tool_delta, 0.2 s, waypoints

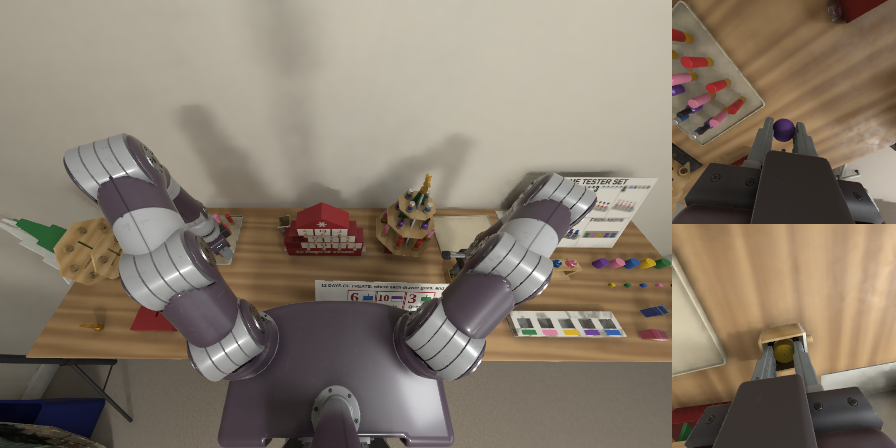R 453 810 293, 1 100 -7, 1 -7 -100, 28. L -382 706 343, 1 100 -1, 71 -1 -71, 30. Base. Head 0 57. Camera 856, 0 84 54, 100 0 0

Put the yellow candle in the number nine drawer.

R499500500500500500490 L500500500500500500470 B500500500
